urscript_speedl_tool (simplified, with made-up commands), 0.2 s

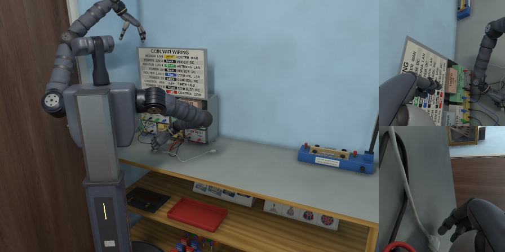R -244 820 1821, -60 71 37, -53 0 -85, 16, tips 15 25 124, 15 69 126, 6 43 74, -10 41 66, -21 39 60. L -313 149 1768, -17 97 15, -98 -15 -15, 96, tips 15 12 123, 21 -106 124, 4 -106 125, -13 -107 122, -28 -104 102. Base. Camera 1599, -1 35 94, 100 3 0

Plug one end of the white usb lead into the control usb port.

right: speedl(in_tool([0.011, -0.002, 0.014, 0.00, 0.00, 0.00]), a=5)
right: rq_move(212)
right: set_thumb([0.000, 0.000, 0.000])
right: set_index([0.000, 0.000, 0.000])
right: set_middle([0.000, 0.000, 0.000])
right: set_ring([0.000, 0.000, 0.000])
right: set_little([0.000, 0.000, 0.000])
left: speedl(in_tool([0.000, 0.000, 0.000, 0.00, 0.00, 0.00]), a=5)
left: rq_move(0)
left: set_thumb([0.000, 0.000, 0.000])
left: set_index([0.000, 0.000, 0.000])
left: set_middle([0.000, 0.000, 0.000])
left: set_ring([0.000, 0.000, 0.000])
left: set_little([0.000, 0.000, 0.000])
set_base([0.000, 0.000, 0.00])
